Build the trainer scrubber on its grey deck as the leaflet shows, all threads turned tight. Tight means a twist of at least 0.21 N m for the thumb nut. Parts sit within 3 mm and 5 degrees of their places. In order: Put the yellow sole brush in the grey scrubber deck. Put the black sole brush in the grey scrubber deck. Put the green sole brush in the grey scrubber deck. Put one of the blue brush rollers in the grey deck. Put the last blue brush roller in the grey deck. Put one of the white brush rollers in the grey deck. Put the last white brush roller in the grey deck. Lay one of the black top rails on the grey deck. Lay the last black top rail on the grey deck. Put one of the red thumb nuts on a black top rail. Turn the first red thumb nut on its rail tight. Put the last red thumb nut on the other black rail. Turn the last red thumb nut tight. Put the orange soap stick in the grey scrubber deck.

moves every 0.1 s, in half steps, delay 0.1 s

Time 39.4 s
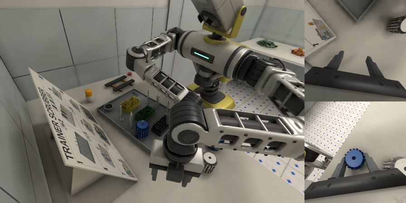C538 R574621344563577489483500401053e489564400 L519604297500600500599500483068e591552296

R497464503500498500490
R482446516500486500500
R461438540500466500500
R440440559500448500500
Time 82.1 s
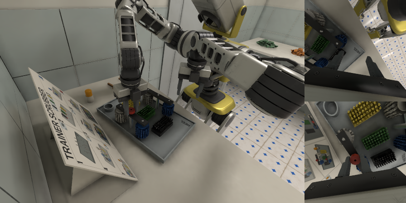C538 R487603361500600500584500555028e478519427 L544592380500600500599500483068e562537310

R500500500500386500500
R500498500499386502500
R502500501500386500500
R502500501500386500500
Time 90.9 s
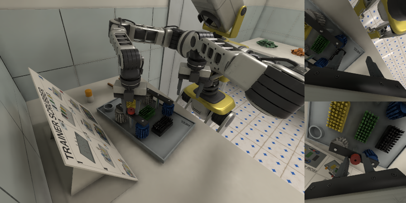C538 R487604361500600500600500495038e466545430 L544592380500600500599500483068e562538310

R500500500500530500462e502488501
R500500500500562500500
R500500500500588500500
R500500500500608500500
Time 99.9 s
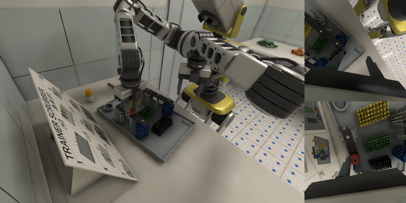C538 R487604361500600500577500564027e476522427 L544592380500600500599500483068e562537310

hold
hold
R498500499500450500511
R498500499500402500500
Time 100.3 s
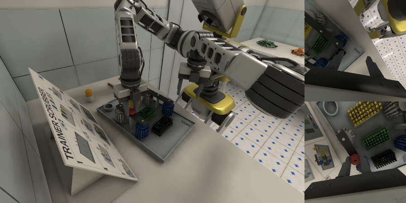C538 R487604361500600500583500555027e477521427 L544592380500600500599500483068e562537310

R500500500500386500500
R502500501500386500500
R502500501500386500500
R500502500500386500500e490518502
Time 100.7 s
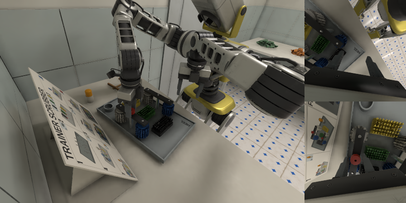C538 R487604361500600500518500598038e473526428 L544592380500600500599500483068e562537310

R500502500500386500500
R500500500500386500500
R500500500500386500500
R500500500500386500500
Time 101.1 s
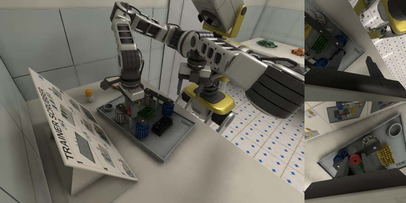C538 R487604361500600500436500577038e471531429 L544592380500600500599500483068e562537310

R500500500500386500500
R500500500500386500500e494514504
R500500500500386500500
R500500500500388500500
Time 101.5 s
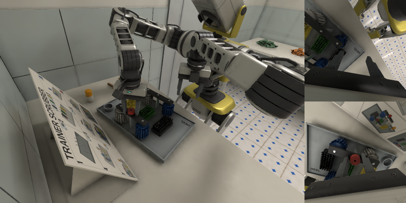C538 R486604361500600500400500501038e469535430 L544592380500600500599500483068e562537310

R500500500500388500500
R500500500500386500500e497510503
R500500500501386498500
R500498500501386498500
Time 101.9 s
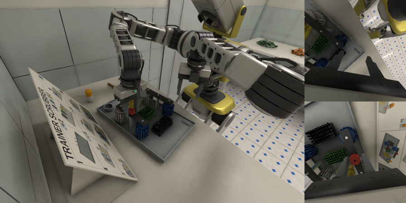C538 R486604361500600500434500424038e468538430 L544592380500600500599500483068e562538310

R500500500500386500500
R500502500500386500500
R500500500500386500500e497508501
R500500500500386500500
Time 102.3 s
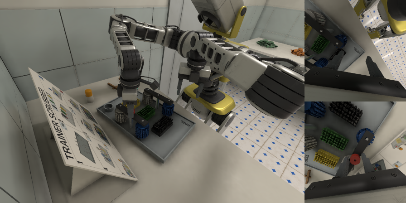C538 R487604361500600500516500401038e467542430 L544592380500600500599500483068e562538310

R500500500500386500500
R500500500500386500500
R500500500500386500500
R500500500500394500500e500502500
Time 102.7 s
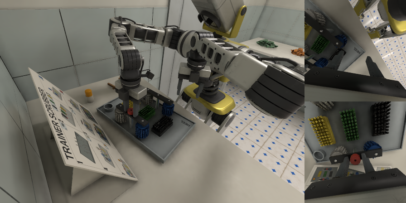C538 R487604361500600500586500448038e466544430 L544592380500600500599500483068e562537310

R500500500500434500500
hold
hold
R500500500500500500500
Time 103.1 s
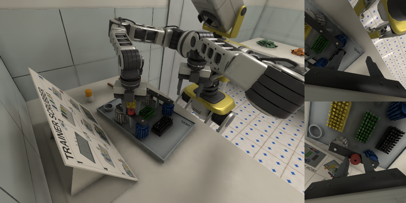C538 R487604361500600500600500497038e466545430 L544592380500600500599500483068e562538310

hold
R500500500500504500462
R500500500500530500500
R500500500500558500500
R500500500500584500500
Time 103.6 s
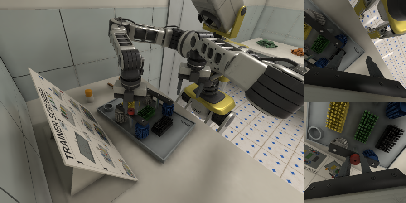C538 R487604361500600500599500488027e466545430 L544592380500600500599500483068e562538310

R500500500500604500500
R500500500500610500500
R500500500500610500500e503486499
R500500500500612500500
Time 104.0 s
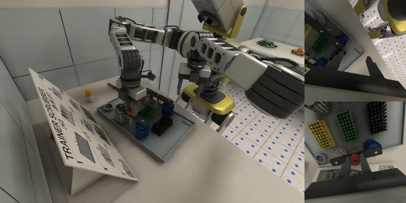C538 R487604361500600500566500425027e467544430 L544592380500600500599500483068e562538310

R500500500500612500500
R500500500500612500500
R500500500500612500500e504484500
R500500500500612500500
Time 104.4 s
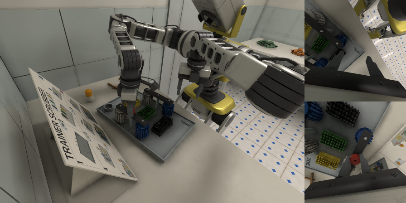C538 R487604361500600500486500401027e467541430 L544592380500600500599500483068e562537310

R500500500500610500500
R500500500500610500500
R500500500500612500500e506484496
R500500500500612500500
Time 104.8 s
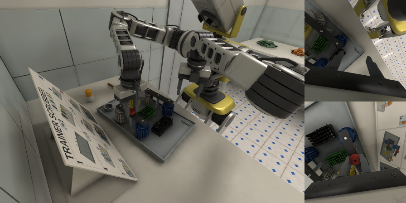C538 R487604361500600500417500445027e468538430 L544592380500600500599500483068e562537310

R498500499500612500500
R498500499500612500500
R498500499500612500500e508480497
R500500500500612500500
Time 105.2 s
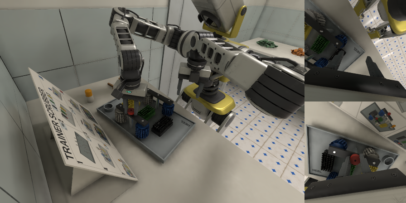C538 R487604361500600500403500526027e469535430 L544592380500600500599500483068e562537310

R500500500500614500500
R500500500500614500500
R500500500500608500500e511480494
R500500500500572500500
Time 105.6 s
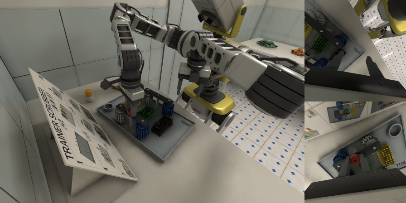C538 R487604361500600500453500588028e471530429 L544592380500600500599500483068e562537310

hold
hold
hold
R500500500500504500512
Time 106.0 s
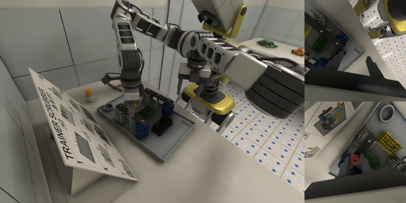C538 R487604361500600500482500598029e472529429 L544592380500600500599500483068e562538310

hold
hold
hold
R500486500 L500494489
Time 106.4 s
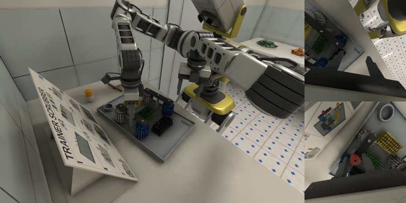C538 R487604361500600500484500599041e472529429 L544592380500600500599500483068e562537310

R500462500 L501484468
R499438508500498500503 L503472442
R497424523500492500500 L503460421
R493438551500484500500 L503454410
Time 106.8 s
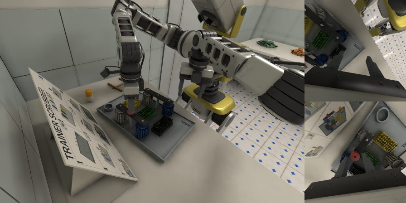C538 R486596362500600500483500599044e473525431 L544588373500600501599500483068e570538305

R489476587503476499500 L502454408
R486510609503468499500e477502601 L501462420
R486528616500466500500e479514611 L503472442
R486534616500466500500e485526613 L501484468
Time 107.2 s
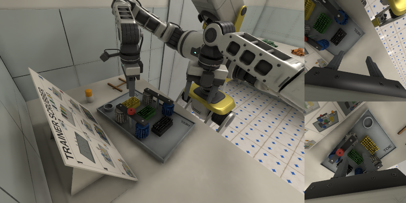C538 R484590379500600500466500594044e469522449 L545579353500600501599501483068e589541298

R486536616500466500500e493536614 L499494487
R484536615502468501500e501542616
R486536616503468499500e512550620
R486536616501466498500e526560624
